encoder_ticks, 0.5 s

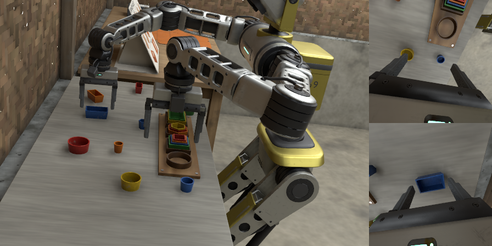R joints 95 12 -107 65 -78 78 -45, 538 -60 43, 0 0 -100, 99 10 0, 84. L joints 103 77 -93 130 -81 96 -37, 320 292 131, 0 0 -100, -100 0 0, 110. Torso joints 335. Base. Camera 399 1233 581, -10 -91 -40, -99 5 14
3130,2187,828,2787,1156,2931,1536,84,3225,2928,990,3527,1126,3140,1626,110,335,0,0,2048

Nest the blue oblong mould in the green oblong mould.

3120,2183,825,2781,1150,2923,1534,84,3225,2928,990,3527,1127,3140,1625,110,335,0,0,2048
